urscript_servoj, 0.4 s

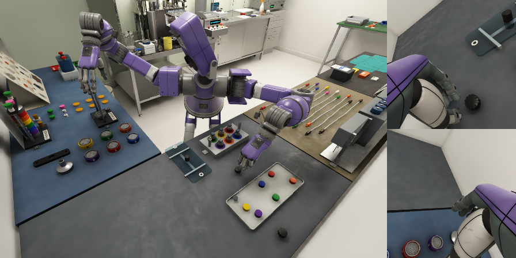R joints 54 118 23 91 -64 90 -169, 402 -418 307, 0 0 -100, 100 0 0, 96, tips 15 -12 123, 21 106 124, 4 106 125, -13 107 122. L joints 139 59 -88 103 100 -63 -3, 560 183 61, 1 0 -100, -68 74 -1, 9, tips 15 -35 124, 24 -60 125, 6 -59 124, -10 -41 57. Torso joints 253. Base. Camera 1085 0 672, -77 -5 -64, -7 100 1
servoj([0.9409, 2.0585, 0.4001, 1.5828, -1.1142, 1.5746, -2.9468]) # right
rq_move(0) # right
set_thumb([0.015, -0.012, 0.123]) # right
set_index([0.021, 0.106, 0.124]) # right
set_middle([0.004, 0.106, 0.125]) # right
set_ring([-0.013, 0.107, 0.122]) # right
servoj([2.4244, 1.0369, -1.5423, 1.7955, 1.7528, -1.1001, -0.0591]) # left
rq_move(230) # left
set_thumb([0.015, -0.035, 0.124]) # left
set_index([0.024, -0.060, 0.125]) # left
set_middle([0.006, -0.059, 0.124]) # left
set_ring([-0.010, -0.041, 0.057]) # left
set_torso([0.253])
set_base([0.000, 0.000, 0.0000])

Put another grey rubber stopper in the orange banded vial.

servoj([2.4636, 1.1239, -1.4662, 2.0287, 2.0211, -1.1958, -0.3232]) # left
rq_move(255) # left
set_thumb([0.016, -0.044, 0.121]) # left
set_index([0.022, -0.055, 0.123]) # left
set_middle([0.006, -0.056, 0.122]) # left
set_ring([-0.010, -0.042, 0.056]) # left
